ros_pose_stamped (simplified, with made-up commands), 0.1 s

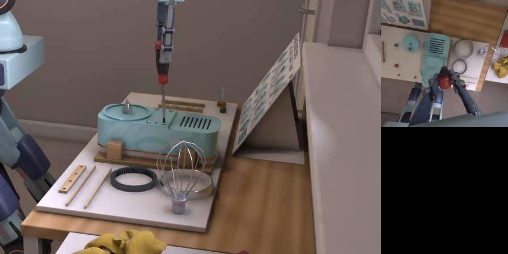R 488 -138 1021, -1 0 -100, 38 -93 -1, 31. Base. Camera 685 -1514 1366, -8 93 -35, 99 11 6
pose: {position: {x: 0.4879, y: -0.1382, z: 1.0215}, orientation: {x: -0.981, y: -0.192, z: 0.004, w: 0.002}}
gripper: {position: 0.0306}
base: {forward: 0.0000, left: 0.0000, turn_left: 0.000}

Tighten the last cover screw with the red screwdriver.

pose: {position: {x: 0.4878, y: -0.1382, z: 1.0285}, orientation: {x: -0.979, y: -0.205, z: 0.005, w: -0.002}}
gripper: {position: 0.0216}
